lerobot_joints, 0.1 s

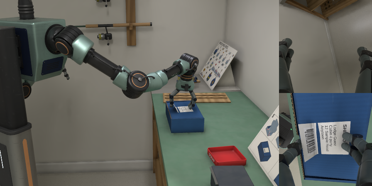R joints 28 45 70 51 -101 40, 523 -520 96, 9 18 -98, 62 -78 -8, 77, tips 0 -53 146, 12 41 147, -12 41 147. L joints 7 6 137 12 -107 21, 490 224 199, 59 -11 -80, -80 -25 -55, 126, tips 0 75 145, 12 -74 146, -12 -74 146. Torso joints 773. Base. Camera -829 -1230 664, 77 55 -31, 58 -82 -2
{"right_j1.pos": 27.9, "right_j2.pos": 45.2, "right_j3.pos": 70.3, "right_j4.pos": 51.4, "right_j5.pos": -100.7, "right_j6.pos": 39.9, "right_grip.pos": 61, "right_thumb_x.pos": 0.0, "right_thumb_y.pos": -52.9, "right_thumb_z.pos": 145.9, "right_index_x.pos": 11.5, "right_index_y.pos": 41.0, "right_index_z.pos": 146.5, "right_middle_x.pos": -11.5, "right_middle_y.pos": 40.7, "right_middle_z.pos": 146.7, "left_j1.pos": 7.4, "left_j2.pos": 6.3, "left_j3.pos": 136.8, "left_j4.pos": 12.2, "left_j5.pos": -107.1, "left_j6.pos": 21.3, "left_grip.pos": 100, "left_thumb_x.pos": 0.0, "left_thumb_y.pos": 74.9, "left_thumb_z.pos": 145.3, "left_index_x.pos": 11.5, "left_index_y.pos": -73.9, "left_index_z.pos": 146.3, "left_middle_x.pos": -11.5, "left_middle_y.pos": -74.4, "left_middle_z.pos": 146.3, "t1.pos": 772.6, "forward.pos": 0.0, "left.pos": 0.0, "turn_left.pos": 0.0}

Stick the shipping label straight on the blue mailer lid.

{"right_j1.pos": 30.2, "right_j2.pos": 44.1, "right_j3.pos": 66.8, "right_j4.pos": 50.6, "right_j5.pos": -102.3, "right_j6.pos": 38.3, "right_grip.pos": 53, "right_thumb_x.pos": 0.0, "right_thumb_y.pos": -44.2, "right_thumb_z.pos": 145.7, "right_index_x.pos": 11.5, "right_index_y.pos": 39.1, "right_index_z.pos": 146.5, "right_middle_x.pos": -11.5, "right_middle_y.pos": 39.4, "right_middle_z.pos": 146.8, "left_j1.pos": 7.4, "left_j2.pos": 6.1, "left_j3.pos": 136.8, "left_j4.pos": 12.0, "left_j5.pos": -107.1, "left_j6.pos": 21.2, "left_grip.pos": 100, "left_thumb_x.pos": 0.0, "left_thumb_y.pos": 74.8, "left_thumb_z.pos": 145.3, "left_index_x.pos": 11.5, "left_index_y.pos": -73.9, "left_index_z.pos": 146.4, "left_middle_x.pos": -11.5, "left_middle_y.pos": -74.4, "left_middle_z.pos": 146.4, "t1.pos": 772.5, "forward.pos": 0.1, "left.pos": -0.2, "turn_left.pos": 0.0}
